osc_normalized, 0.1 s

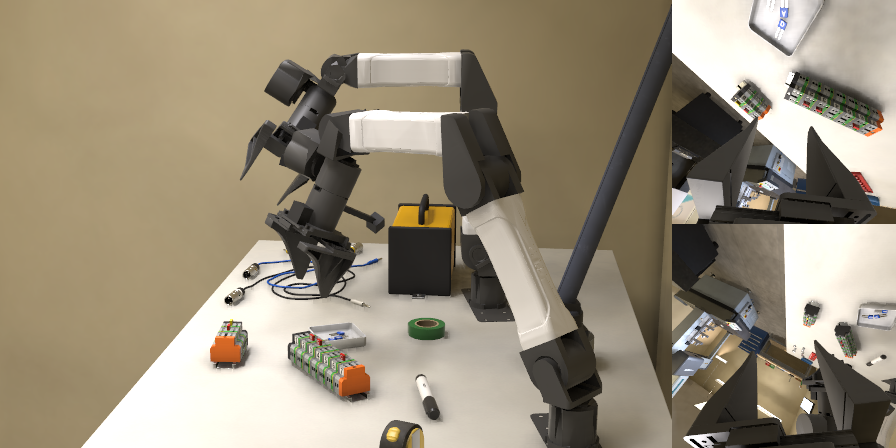R 466 -279 232, 49 57 -65, -81 4 -58, 75. L 386 -30 132, 42 4 -91, -52 83 -21, 65. Camera 434 1642 630, -5 -97 -24, -100 5 -1

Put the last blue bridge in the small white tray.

[0.000, 0.000, 0.000, 0.000, 0.000, 0.000, -1.00, 0.023, 0.145, 0.031, 0.038, 0.014, -0.001, -0.92]
